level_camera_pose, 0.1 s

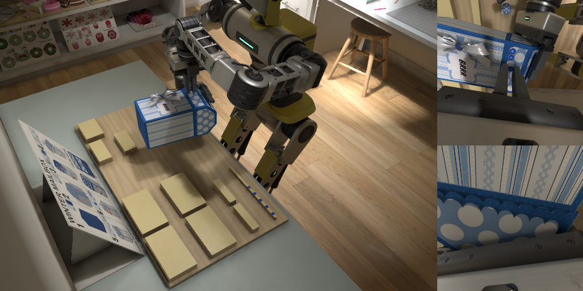R -33 878 1052, 39 -1 -92, -36 92 -16, 105. L -77 778 1056, 1 100 -1, 92 0 40, 9. Base. Camera 1018, 1 70 72, 100 -2 0
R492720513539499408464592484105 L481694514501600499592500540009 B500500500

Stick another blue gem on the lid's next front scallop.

R492719513539499408464592484070 L480695514500600499592500540006
